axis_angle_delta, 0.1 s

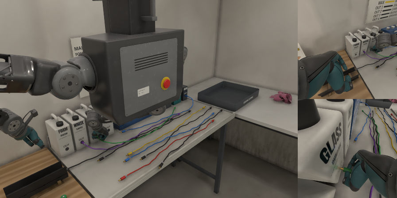R 492 -61 34, 42 28 -86, -8 -93 -35, 0, tips 19 38 105, 19 60 107, 7 45 63, -10 44 56. L 300 286 256, -20 -41 -89, -98 10 17, 10, tips 17 -29 106, 18 -65 108, 7 -44 74, -10 -40 66. Base. Camera -588 479 789, 68 -62 -39, -69 -73 -3

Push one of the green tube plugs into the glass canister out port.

right position: 0.3 0.0 0.1; thumb: 0.3 1.8 -1.1; index: 0.4 -1.8 -1.1; middle: 0.0 0.0 0.0; ring: 0.0 0.0 0.0
left position: 0.0 0.0 0.0; gripper: 1.0; thumb: 0.0 0.0 0.0; middle: 0.0 0.0 0.0; ring: 0.0 0.0 0.0
base: 0.0 0.0 0.0
